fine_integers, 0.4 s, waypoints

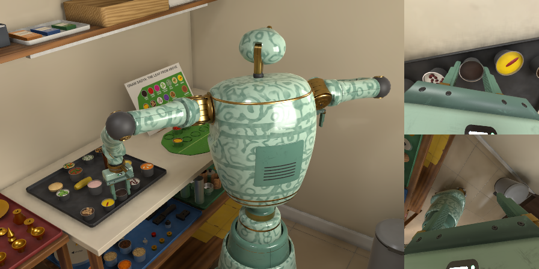R 339 -389 92, 0 0 -100, 0 -100 0, 110. L 140 549 27, -1 -1 -100, -29 96 0, 49. Base. Camera -1211 535 994, 85 -21 -47, -25 -97 -3
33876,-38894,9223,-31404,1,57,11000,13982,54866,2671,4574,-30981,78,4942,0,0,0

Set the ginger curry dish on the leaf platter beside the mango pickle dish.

33897,-38911,9208,-31403,1,62,11000,14094,54863,4908,4577,-30992,70,3942,13,-16,-5
